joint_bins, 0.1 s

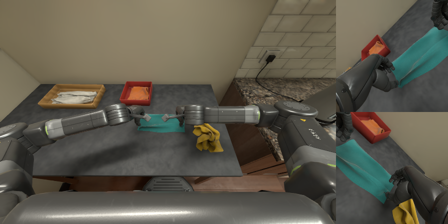R joints 69 35 -92 122 31 -82 84, 405 -64 71, 0 0 -100, 99 14 0, 32, tips 15 24 124, 21 70 126, 4 70 126, -13 71 122, -27 73 109. L joints 56 51 -77 127 30 -76 69, 405 152 70, 0 0 -100, -99 14 0, 32, tips 15 -23 125, 21 -70 125, 4 -70 126, -13 -70 122, -27 -72 109. Torso joints 370. Base. Head 0 53. Camera 68 1 594, 60 0 -80, 0 -100 0

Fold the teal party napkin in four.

128 128 128 128 128 128 128 84 128 128 128 128 128 128 128 128 128 128 128 128 128 128 128 128 128 128 128 129 128 128 84 128 128 128 128 128 128 128 128 128 128 128 128 128 128 128 128 128 128 128 128 128
